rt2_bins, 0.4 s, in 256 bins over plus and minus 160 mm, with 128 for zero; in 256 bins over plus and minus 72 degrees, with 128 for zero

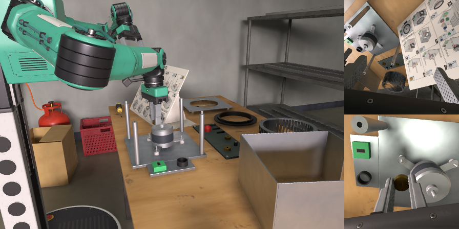R 431 -298 141, 0 -1 -100, -25 97 -1, 22. L 437 107 344, 22 -42 -88, 73 67 -14, 110. Base. Camera 251 -1157 439, 26 92 -30, 96 -28 -3

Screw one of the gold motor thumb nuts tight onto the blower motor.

0 126 128 92 128 128 129 221 128 128 128 128 128 128 0 128 128 128
